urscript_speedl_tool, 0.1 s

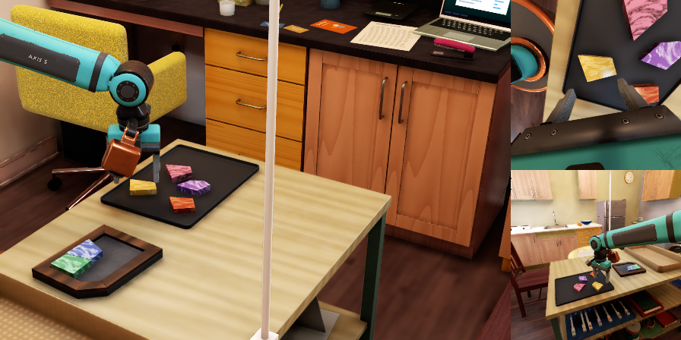R -253 864 1604, -1 100 -1, 100 1 8, 77. Camera 1741, 1 46 89, 100 -2 0

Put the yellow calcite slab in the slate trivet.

speedl(in_tool([0.052, 0.026, 0.017, 0.00, 0.00, -0.18]), a=5)
rq_move(76)
